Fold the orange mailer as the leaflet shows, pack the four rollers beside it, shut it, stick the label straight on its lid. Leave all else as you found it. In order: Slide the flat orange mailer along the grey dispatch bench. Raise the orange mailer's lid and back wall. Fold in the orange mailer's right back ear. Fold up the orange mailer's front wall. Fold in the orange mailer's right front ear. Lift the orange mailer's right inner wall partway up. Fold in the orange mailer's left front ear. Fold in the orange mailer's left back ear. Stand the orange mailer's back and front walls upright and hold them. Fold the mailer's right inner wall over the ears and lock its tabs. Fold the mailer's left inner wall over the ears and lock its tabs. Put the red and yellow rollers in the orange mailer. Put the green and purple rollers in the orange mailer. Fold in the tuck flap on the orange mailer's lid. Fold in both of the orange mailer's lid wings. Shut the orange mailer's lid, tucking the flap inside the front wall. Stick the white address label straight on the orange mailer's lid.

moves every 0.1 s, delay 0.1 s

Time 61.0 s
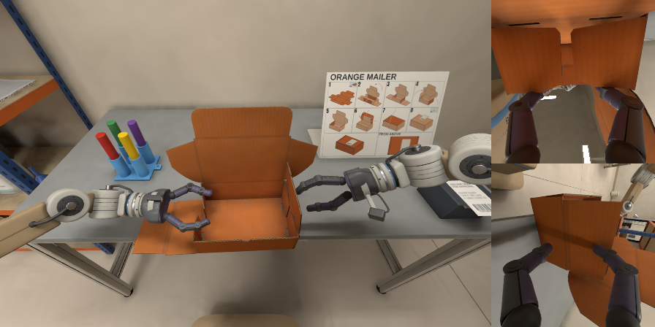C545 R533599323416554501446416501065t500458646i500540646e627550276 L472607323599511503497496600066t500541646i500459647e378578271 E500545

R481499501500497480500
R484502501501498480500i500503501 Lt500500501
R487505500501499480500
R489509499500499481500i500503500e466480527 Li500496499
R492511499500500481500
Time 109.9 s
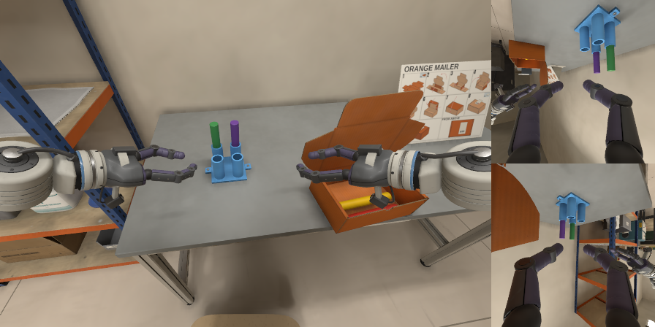C545 R532573329434547559433500426032t500476646i500524647e632535271 L465573329565547559433500574032t500524646i500476647e366534272 E500545

B501533491
B501527493
B500519495
B500511497
hold
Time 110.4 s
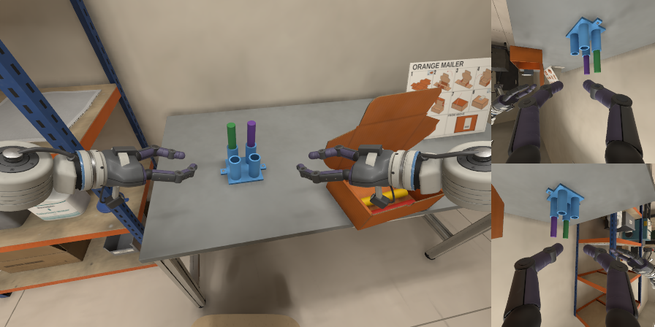C545 R532573329434547559433500426032t500476646i500524647e632536271 L465573329565547559433500574032t500524646i500476647e366534272 E500545

hold
hold
hold
R491508515504503503500t500498500i500501500 L503509516503502496500t500502500i500498500
R483519531507506506500t500493500i500507500 L507519533505505493500t500507500i500493500
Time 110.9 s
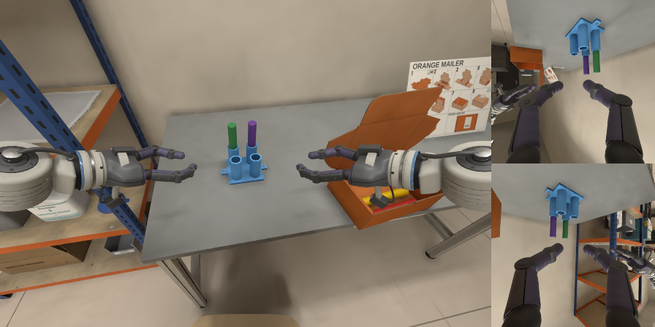C545 R532573329434547559433500426032t500476646i500524647e631535271 L465573329565547559433500574032t500524646i500476647e365534272 E500545

R481524537508507507500 L507524541506505491500t500507500i500493500
R482524536509508507500 L507524541507505491500
R482523535509508507500 L507523539508505491500
R482523535509508507500e470541518 L508522538508505491500e521526520
R482523536509508507500e466540517 L508523539507505491500e526526522
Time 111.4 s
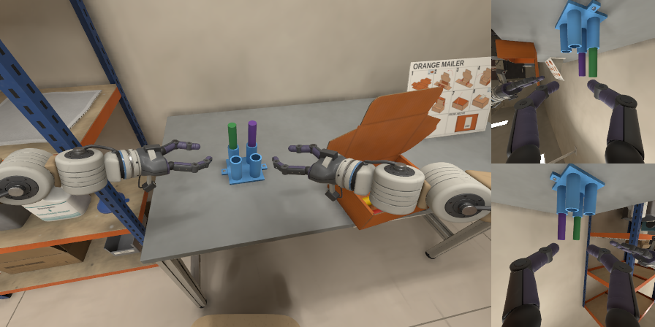C545 R522585349438531572425501434045t500469646i500531647e621554282 L469585350576531557440501580046t500531646i500469647e371550278 E500545

R482523536509508508500e462539515 L508523540507505491500e532529522
R482523535509508508500 L508523540507504491500e538532522
R483521533509508507500 L508521537506504491500
R489512519 L506513521504502494500
R496503505 L503503505502500498500
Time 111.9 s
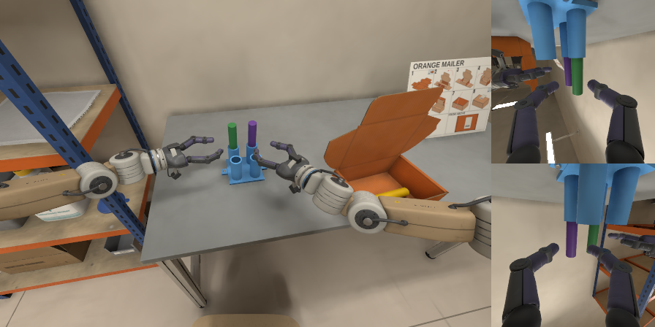C545 R512598369446511583416500445046t500469646i500531647e601574290 L474598372585511551449501586046t500532646i500469647e389565290 E500545

R500498499501501501500 L501498498
L500498499
R500499499500501500500
hold
hold
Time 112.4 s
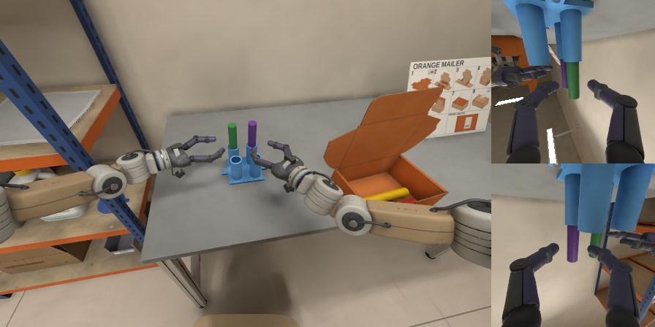C545 R511599371447509584415500447046t500469646i500531647e598576290 L474599374586509551449500586046t500532646i500469647e391567291 E500545

hold
hold
R500498499 L499498498
R499498500
hold
R500498499 L500499499
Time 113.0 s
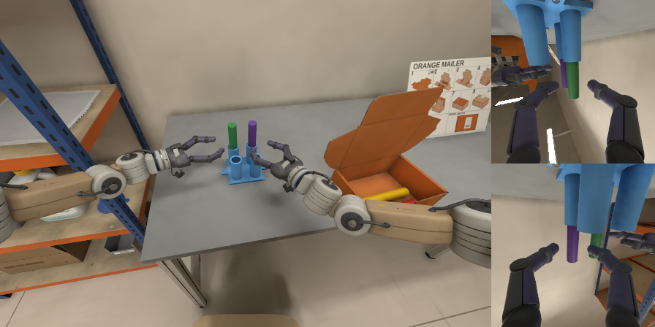C545 R511599371447509585415500447046t500469646i500531647e598576290 L474599373586509551449500586046t500532646i500469647e391567290 E500545

hold
hold
R494503510501498500500 L512501504501498499500
R488506520502496501500 L522505509501496499500
R488504521 L523504511
R489501517500498500500 L519500509500498500500
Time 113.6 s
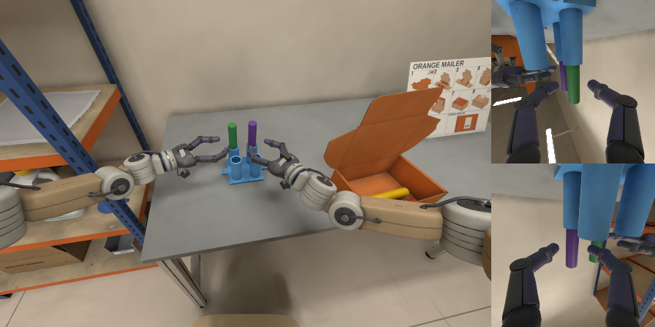C545 R508600376445507583417500445046t500469646i500531647e593576292 L479600376584507553447500585046t500532646i500469647e395569292 E500545

R491499512 L515498507
R493497508500500500500 L511498505
R496497504 L506498502
hold
R500499499
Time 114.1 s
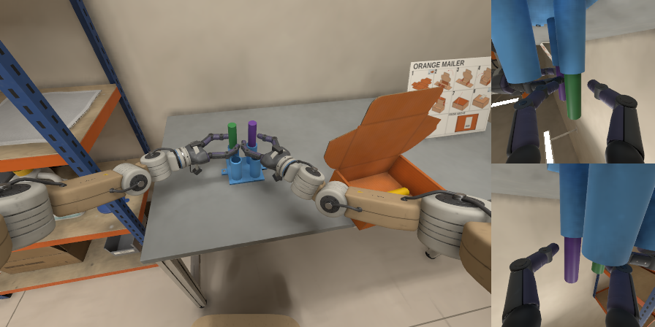C545 R504601382444507582417500444046t500469646i500531647e587576294 L486601380583507555445500584046t500532646i500469647e403571295 E500545

hold
Rt500506500i500494500 Lt500495500i500505500
hold
Rt500506500i500494500 Lt500495500i500505500
Rt500506500i500494500 Lt500495500i500505500
Rt500506500i500494500 Lt500495500i500505500
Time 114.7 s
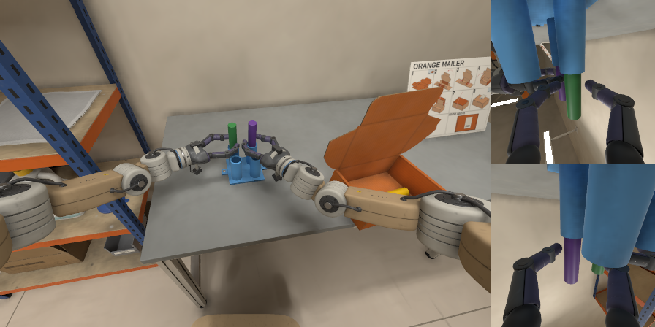C545 R504601383444507582417500444035t500475646i500526647e586576294 L486601380583507555445500584037t500527646i500473647e403571295 E500545

Rt500506500i500494500 Lt500495500i500505500
Rt500506500i500494500 Lt500495500i500505500
Rt500502499i500498499 Lt500495500i500505500
Rt500512495i500483493 Lt500495500i500506500
Rt500522489i500467483 Lt500490496i500516494
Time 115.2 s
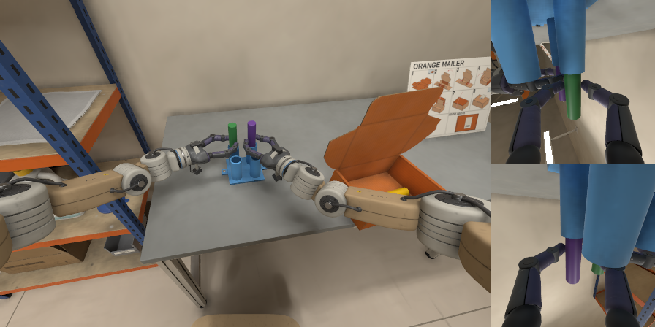C545 R504601383444507582417500444024t500480647i500521648e586576294 L486601380583507555445500584025t500520646i500479647e403571295 E500545

Rt500530484i500458475 Lt500480490i500531484
Lt500471484i500542474
Lt500472485i500540476
Ri500460476 Lt500471485i500541475
hold
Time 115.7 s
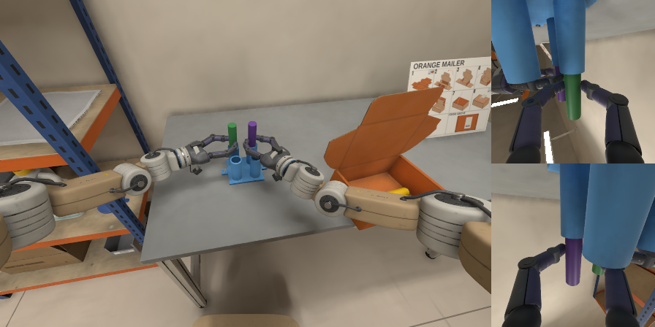C545 R504601383444507582417500444020t500482645i500519646e586576294 L486601380583507555445500584020t500518645i500482646e403571294 E500545

Lt500472486
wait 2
R500497498 L501497499
R500493498 L500493499
R500486498 L500486498
R500473498 L500472498
R500459498e511478508 L500459499
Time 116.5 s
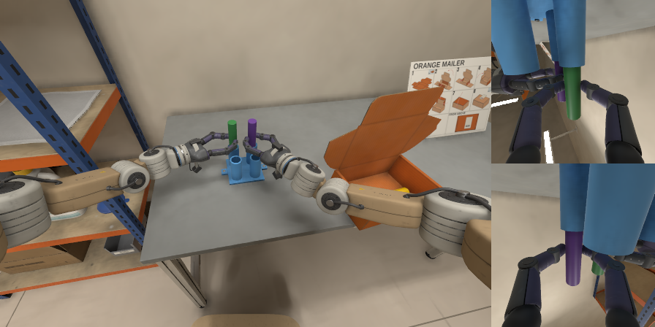C545 R504597382444507582417500444020t500483645i500519646e587575294 L486597380583507555445500584020t500518645i500481646e402569295 E500545

R501453499e511474509 L500454499
R503455497500498500500e513474507 L498454497500501501500
R513465484497490498500e531472498 L484459489495504508500
R523477469495482495500e546469488 L471467479490507516500
R526486459494484494500 L473480469490507519500
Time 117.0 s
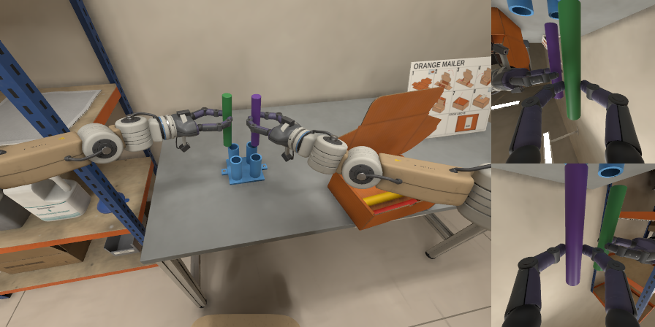C545 R507576378436511576423500436020t500483645i500519646e598562296 L481575377584517551448500585020t500518645i500482646e391554295 E500545

R525491454493489493500 L480490463491506519500
R523493451493491492500 L484497460492506518500
R522494450493492492500 L486498457492506518500
R519495452493492492500 L488499454491506518500e493467490
R517496454493492492500 L488500451491506517500e497467490
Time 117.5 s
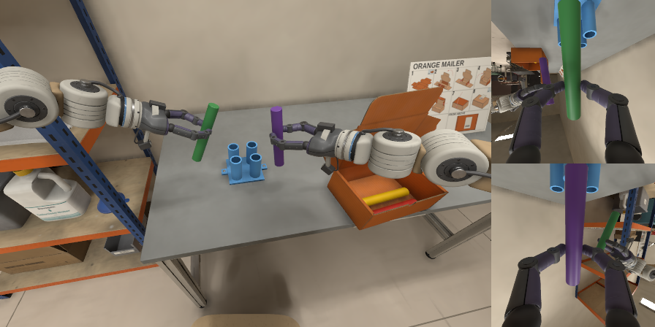C545 R520573352426528561436501423020t500483645i500519646e620549284 L471572356577551538457497590020t500518645i500482646e379533288 E500545

R516496457493492492500 L488501447492506518500e496472489
R513497463493491490500 L489502445492506518500e498477491
R512498468491489486500 L489503441491506518500e500477492
R510499472490488482500 L490505442492505516500e502479493
R509501475490489479500 L493504464495503510500
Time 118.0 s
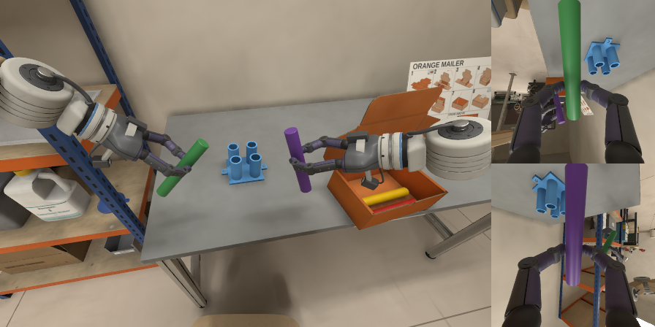C545 R527572331426551543450502413020t500483645i500519646e629537275 L464574326559578522466498594020t500518645i500482646e376519281 E500545

R508502477489489479500 L497501487497502504500
R507503481489489479500
R505504484490489480500e475470520
R502502490494493487500 L500499498
hold
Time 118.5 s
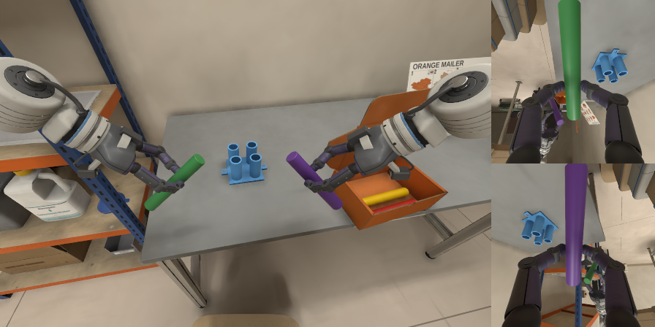C545 R532575321444581519469501405020t500483645i500519646e621522282 L463575320555582518469500595020t500518645i500482646e376515280 E500545

hold
hold
hold
B500496501
B500489503
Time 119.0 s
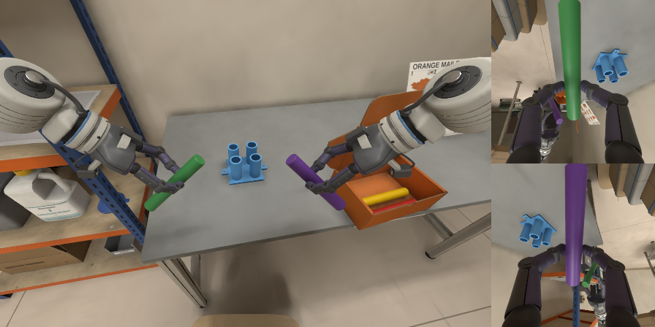C545 R532575320446582518470501405020t500483645i500519646e619520283 L463575320555582518469500595020t500518645i500482646e376515280 E500545

B500481506
B499473508
B499465510
B499457512
Rt500527486i500459476 B500451514
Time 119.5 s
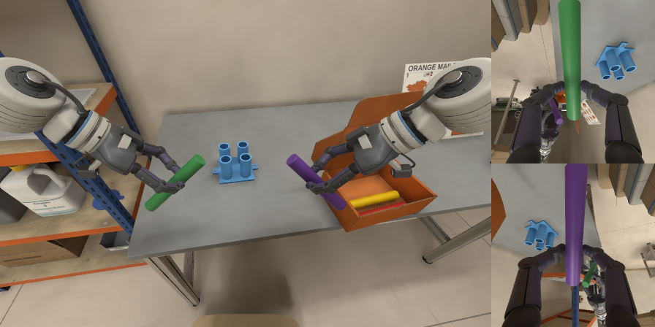C545 R532575320446582518470501405020t500483645i500519646e618520283 L463575320555582518469500595020t500518645i500482646e375515281 E500545

B500446516
B499442517
B499437518
B500434519
B500433520
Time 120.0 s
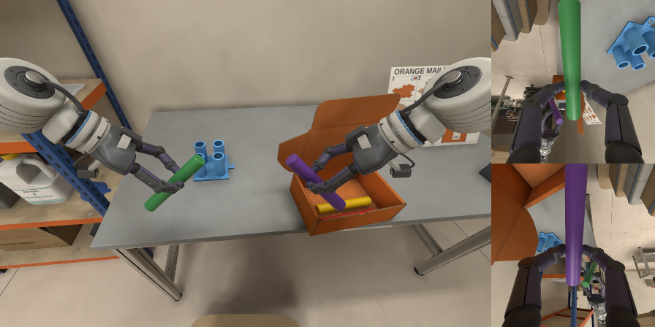C545 R532575320446582518470501405020t500483645i500519646e616520283 L463575320555582518469500595020t500518645i500482646e373515281 E500545

B499431520
B499429520
B500430520
B500434519
B499437518
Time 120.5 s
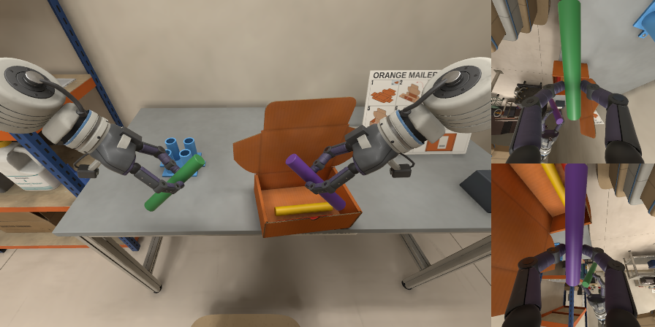C545 R532575320445582518470501405020t500483645i500519646e615520283 L462575320554582518469500595020t500518645i500482646e372515281 E500545

B499439518
B499444516
B499450514
B500455513
B500462511
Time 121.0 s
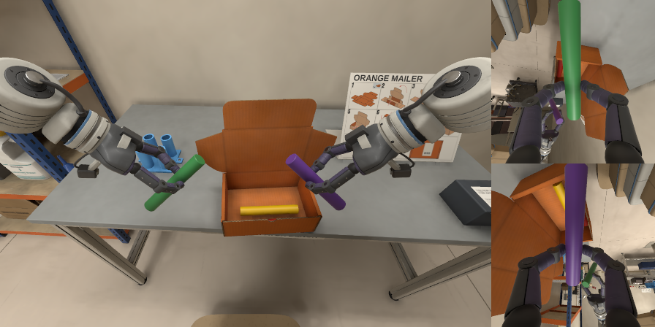C545 R532575320445582518470501405020t500483645i500519646e616520283 L462575320555582518469500595020t500518645i500482646e373515281 E500545

B499471509
B499477507
B500486504
B500494502
hold
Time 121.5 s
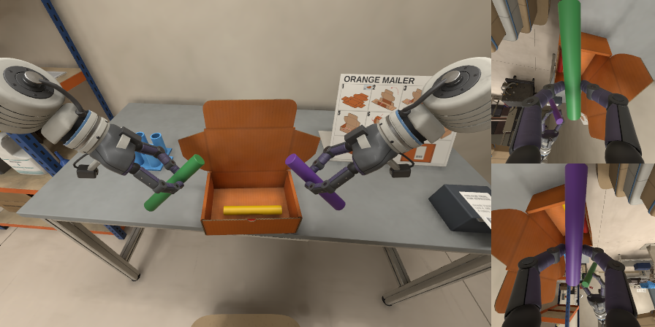C545 R532575320445582518470501405020t500483645i500519646e618520283 L462575320554582518469500595020t500518645i500482646e375515280 E500545

hold
hold
hold
hold
hold
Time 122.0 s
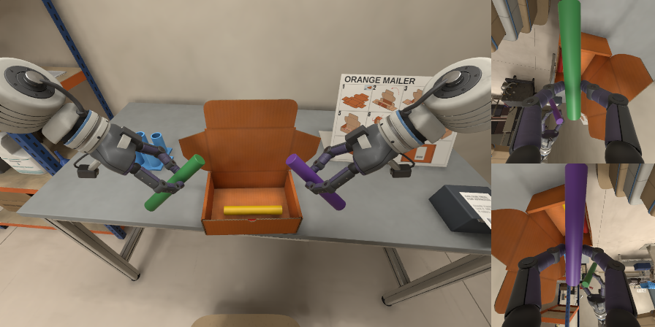C545 R532575320446582518470501405020t500483645i500519646e619520283 L463575320555582518469500595020t500518645i500482646e376515280 E500545

L516508513501505507500
L533517528503510513500
L541521531504511516500
L541521527504511516500
L539522522504511516500
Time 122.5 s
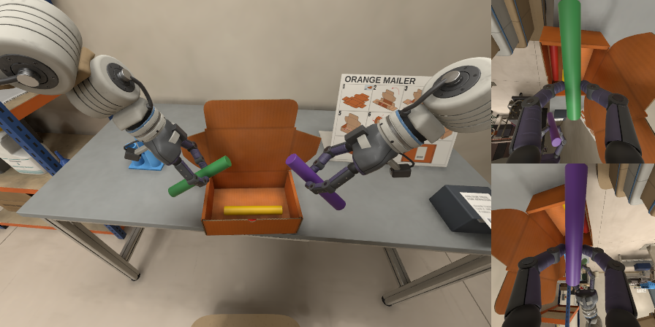C545 R532576320446582518470501405020t500483645i500519646e619520283 L475583331541590514483492598020t500518645i500482646e395512293 E500545

L541524519505511516500
L546526516509506513500
L547527513513501510500e570511503
L537529507513499508500e557515499
L526532503512498506500e543519498
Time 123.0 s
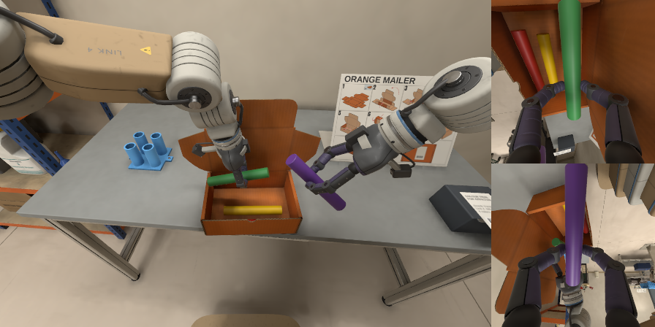C545 R532575320446582518470501405020t500483645i500519646e618520283 L498598341519595523498477597020t500518645i500482646e435513302 E500545

L513537501508499503500e526524501
L503540500e512527504
L499533499
L498524498
L499514498498500499500
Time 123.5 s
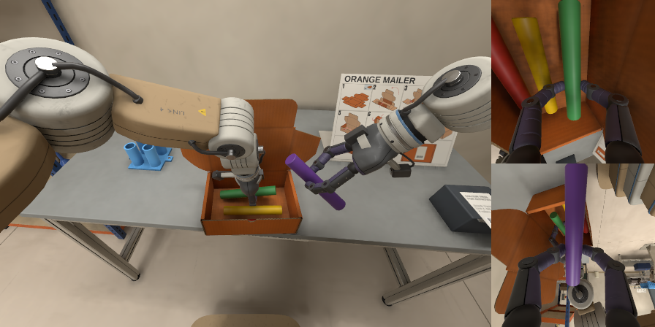C545 R532575320446582518470501405020t500483645i500519646e618520283 L504617342515594531499469595020t500518645i500482646e448525302 E500545

L499508496493500500500
L499506489488500500500
L499505483486500500500
L499504487491500500500
L499503493
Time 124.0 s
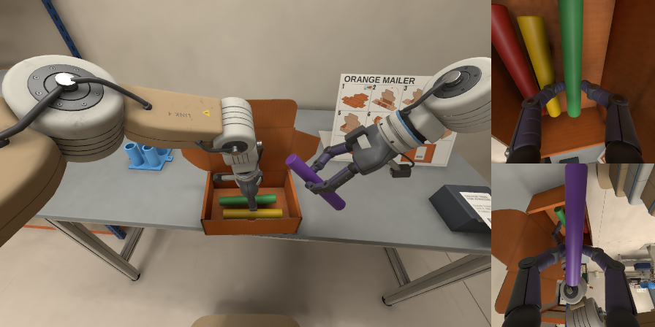C545 R532575320445582518470501405020t500483645i500519646e618520283 L504621338515598514498486599020t500518646i500482646e449529303 E500545

hold
hold
hold
Lt500482493i500526488
Lt500497499i500505499
Lt500502500i500498500
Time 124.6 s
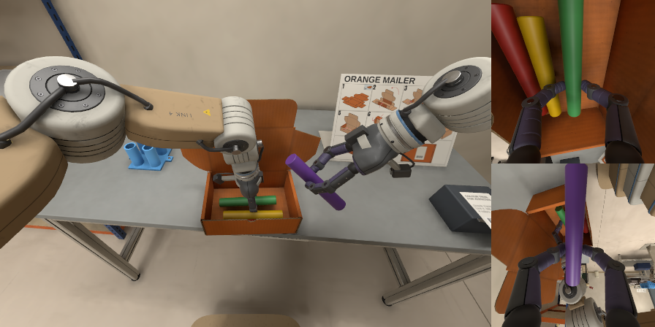C545 R532575320445582518470501405020t500483645i500519646e618520283 L504621337515598513498487599020t500519646i500482646e450529303 E500545

Lt500503499i500496500
Li500495500
L499501498500500500500
Li500494502
L499501497t500499500i500493502
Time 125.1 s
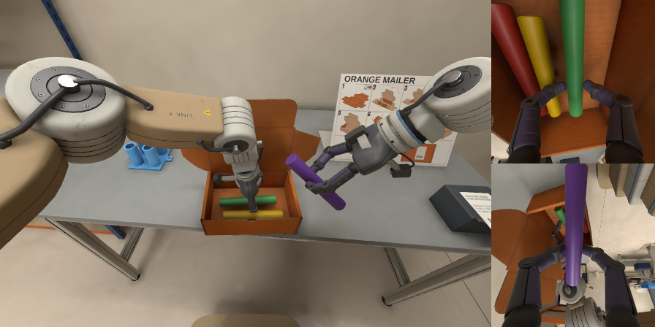C545 R532575320445582518470501405020t500483645i500519646e618520283 L504621337515598512498488599025t500524645i500483645e450529303 E500545

Li500492502
Li500492502
L498494497i500491502
L497477497501500498500i500490502
L495459497502501496500i500496501
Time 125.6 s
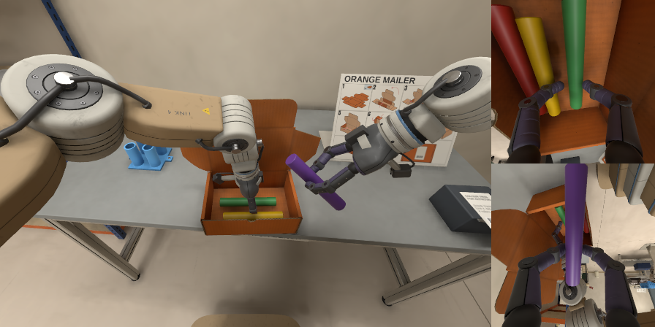C545 R532575320445582518470501405020t500483645i500519646e618520283 L503619336515598512498488599030t500523646i500476647e449528303 E500545

L489450493503501493500t500501501i500501500
R495502505502498497500 L482452489503499488500t500501500
R484512521508493489500 L476457487502493482500t500501500e432483499
R473521533512489483500 L469464487499487478500
R469525535514488481500 L461468487498483476500
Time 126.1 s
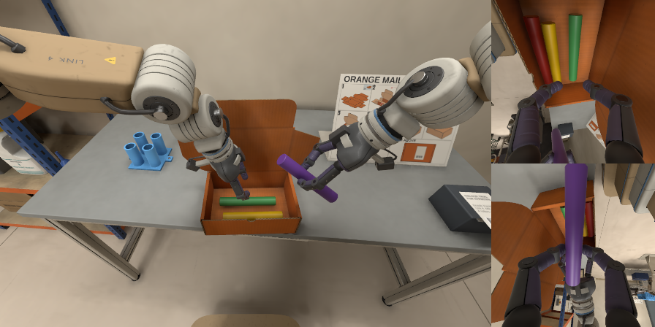C545 R527580327453586520478511403020t500483645i500519646e612519288 L495595332536591520488483598032t500524646i500475647e424515303 E500545

R467525529515489481500 L455473486497482476500
R464525522515491482500 L449479484497482475500
R459527518515494485500 L446485485498486478500
R454527514514499489500 L452493488499495487500
R458529510513502493500 L458498492500503493500
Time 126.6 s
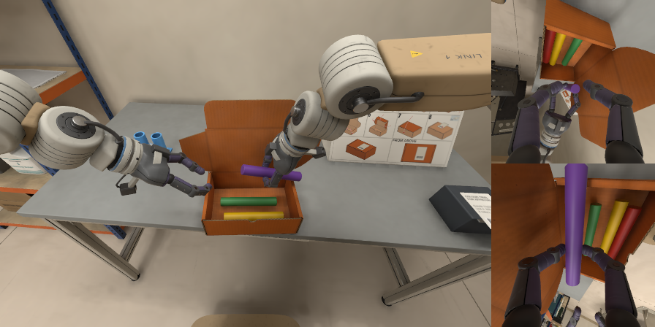C545 R509595341477590536501538407020t500483645i500519646e579517303 L471583326563571532456498590032t500524646i500475647e379525286 E500545

R474534506510502496500e455520503 L461500493500506496500e469513462
R489537503507501497500 L461500493501506497500e475509462
R497537502 L461499492501506497500
R500531501500500500500 L468499494501504497500
R502523499497500501500 L482499496
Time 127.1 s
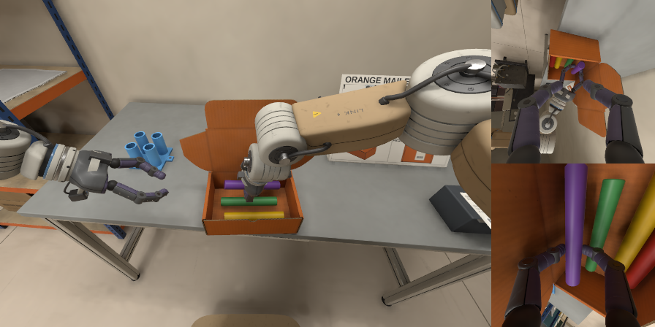C545 R499614345484587547502548412020t500483645i500519646e558528306 L449583322571565527464500593032t500524646i500476647e362532264 E500545

R501513497496500501500 L496499499500501500500
hold
R501506497i500465479
Rt500532485i500467482
hold
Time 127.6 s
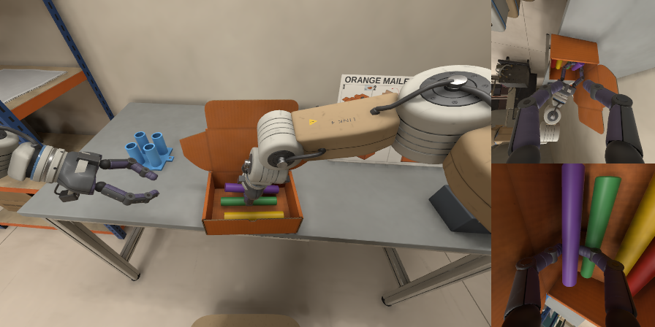C545 R498618345483588544502544410019t500478646i500514643e558532307 L446583322572564526466500594032t500524646i500476647e360534260 E500545

L501498499
hold
L502498500
Rt500533484i500469484
hold
L501499499
hold
Rt500529487i500473487
Rt500513496i500488496
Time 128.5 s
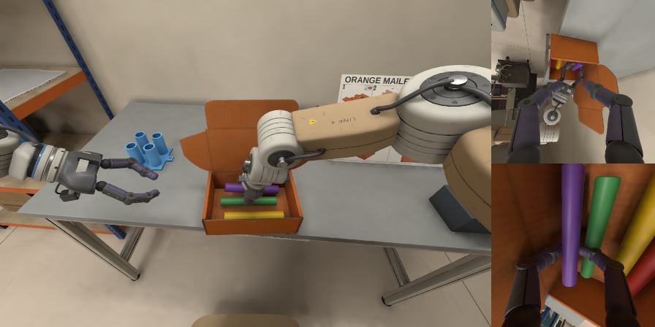C545 R498618345483588543502544410019t500478647i500514643e558532307 L447583322572564526466500594032t500524646i500476647e360534261 E500545

R502505498t500499500i500501500
Rt500498500i500503501
Rt500499499i500504501
Rt500502499
Ri500506502
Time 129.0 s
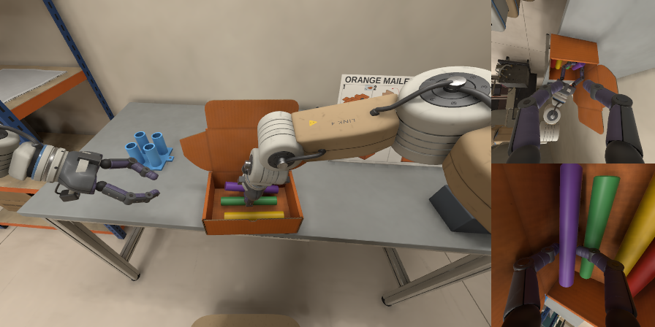C545 R498619345483588543502544410023t500472647i500511641e558532307 L447583322572564526466500594032t500524646i500476647e360534260 E500545

Rt500504499i500508503
R502501498i500509504
R503487495497500501500t500505499i500510504
R505469491493499503500t500505499i500511505
R509456486486498506500
